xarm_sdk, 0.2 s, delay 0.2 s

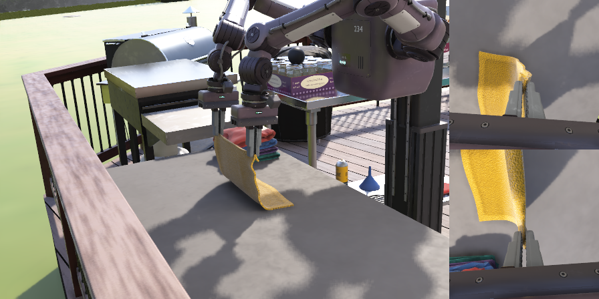R 532 -113 971, 9 0 -100, 100 0 9, 5. L 532 122 970, 9 0 -100, 100 0 9, 5. Base. Camera 1064 1260 1375, -35 -89 -30, -92 39 -7
right.set_servo_cartesian([531.7, -112.9, 970.7, 174.6, 0.0, 90.0])
right.set_gripper_position(39)
left.set_servo_cartesian([531.7, 122.3, 969.7, 174.7, -0.1, 90.1])
left.set_gripper_position(41)
base.move(0.0, 0.0, 0.0)

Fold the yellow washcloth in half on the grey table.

right.set_servo_cartesian([554.9, -113.5, 950.6, 173.6, 0.0, 90.1])
right.set_gripper_position(53)
left.set_servo_cartesian([554.9, 121.9, 950.6, 173.6, -0.1, 90.0])
left.set_gripper_position(53)
base.move(-0.1, 0.0, 0.0)
